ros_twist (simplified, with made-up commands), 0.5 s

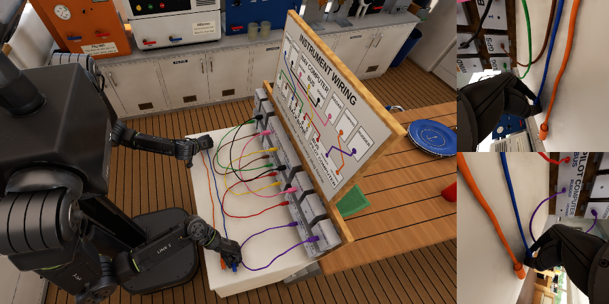R 393 -286 811, 0 -69 -72, 100 -1 1, 3, tips 12 28 105, 13 52 107, 5 36 62, -8 34 55, -18 33 49. L 396 254 811, 0 70 -71, -100 0 0, 3, tips 12 -29 105, 13 -52 107, 5 -36 63, -8 -34 55, -18 -33 50. Base. Camera 353 -406 1661, 13 56 -82, 97 -24 -1

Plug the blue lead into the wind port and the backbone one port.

right_twist: {linear: {x: 0.001, y: 0.001, z: 0.003}, angular: {x: 0.00, y: 0.00, z: 0.00}}
right_gripper: {position: 0.000}
right_thumb: {thumb_x: 0.004, thumb_y: 0.037, thumb_z: -0.014}
right_index: {index_x: 0.006, index_y: -0.032, index_z: -0.015}
right_middle: {middle_x: 0.000, middle_y: 0.000, middle_z: -0.011}
right_ring: {ring_x: 0.000, ring_y: 0.000, ring_z: -0.007}
right_little: {little_x: 0.001, little_y: 0.000, little_z: -0.006}
left_twist: {linear: {x: -0.001, y: 0.001, z: 0.002}, angular: {x: 0.00, y: 0.00, z: 0.00}}
left_gripper: {position: 0.000}
left_thumb: {thumb_x: 0.004, thumb_y: -0.038, thumb_z: -0.014}
left_index: {index_x: 0.008, index_y: 0.034, index_z: -0.017}
left_middle: {middle_x: 0.000, middle_y: 0.000, middle_z: -0.010}
left_ring: {ring_x: 0.000, ring_y: 0.000, ring_z: -0.007}
left_little: {little_x: 0.002, little_y: -0.002, little_z: -0.007}
cmd_vel: {linear: {x: 0.000, y: 0.000}, angular: {z: 0.000}}
